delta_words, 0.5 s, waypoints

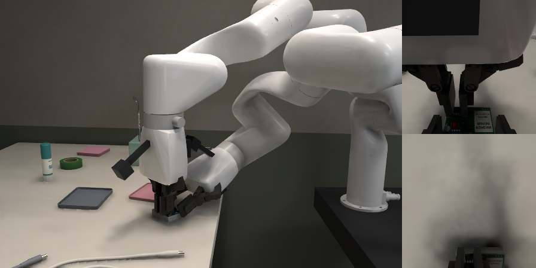R -72 304 762, -1 100 0, -67 -1 74, 8. L -48 321 802, -68 39 -62, -67 0 74, 54. Camera 347, 0 22 98, 100 0 0

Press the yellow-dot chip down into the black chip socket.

R down 2 away 1 tipaway 0 close 8 L down 1 tipaway 0 close 10
